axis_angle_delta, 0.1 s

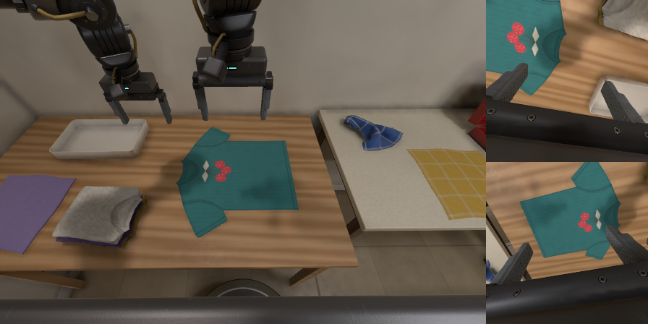R 457 15 387, 0 0 -100, 0 100 0, 110. L 553 260 293, 0 0 -100, 0 100 0, 110. Base. Head 0 52. Camera 125 0 647, 61 0 -79, -1 -100 0

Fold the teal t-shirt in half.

base: 0.0 0.0 0.0
head: 0.4 0.0
